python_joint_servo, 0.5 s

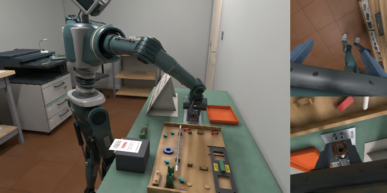R joints 67 97 -103 90 -57 40 112, 337 -540 65, 33 27 -91, -63 77 0, 33. L joints -31 114 31 121 107 -78 42, 367 327 270, 0 0 -100, 0 -100 0, 110. Torso joints 510. Base. Camera -447 -1125 532, 58 73 -35, 78 -62 -1
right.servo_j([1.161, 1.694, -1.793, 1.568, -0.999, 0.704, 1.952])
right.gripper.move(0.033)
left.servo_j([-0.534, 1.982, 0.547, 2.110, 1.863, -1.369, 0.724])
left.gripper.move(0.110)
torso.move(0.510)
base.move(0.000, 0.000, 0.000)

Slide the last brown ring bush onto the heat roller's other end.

right.servo_j([1.153, 1.678, -1.786, 1.573, -1.030, 0.694, 1.988])
right.gripper.move(0.000)
